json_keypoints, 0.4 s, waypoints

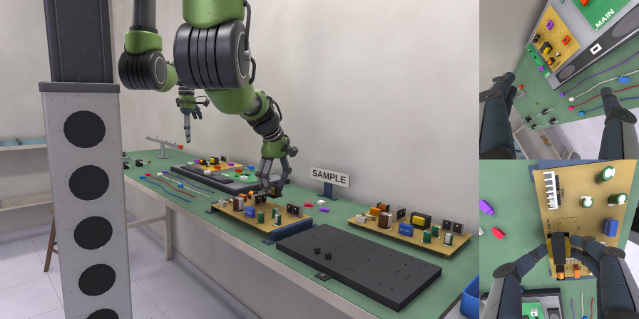R 366 16 90, 0 0 -100, -98 -18 0, 31, tips 0 -25 145, 12 23 146, -12 23 147. L 294 491 222, 33 43 -84, -52 -66 -55, 126, tips 0 75 145, 12 -74 147, -12 -74 147. Base. Camera -141 -709 342, 47 86 -19, 88 -47 1
{"right": {"points": [365.5, 16.4, 209.6, 390.8, 20.9, 89.7, 340.8, 12.0, 89.6], "thumb": [0.0, -24.6, 144.9], "index": [11.5, 23.5, 146.0], "middle": [-11.5, 23.0, 146.5]}, "left": {"points": [254.0, 439.6, 323.0, 256.4, 443.1, 182.6, 331.7, 539.7, 262.3], "thumb": [0.0, 75.2, 145.4], "index": [11.5, -74.1, 146.5], "middle": [-11.5, -74.1, 146.5]}, "base": [0.0, 0.0, 0.000]}

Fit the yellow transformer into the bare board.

{"right": {"points": [347.0, -0.5, 183.8, 364.8, 2.4, 63.8, 329.2, -4.0, 63.8], "thumb": [0.0, -16.5, 142.4], "index": [11.5, 18.2, 145.2], "middle": [-11.5, 15.3, 144.5]}, "left": {"points": [254.2, 439.7, 323.0, 256.5, 443.2, 182.6, 331.9, 539.8, 262.2]}, "base": [0.1, 0.2, 0.000]}
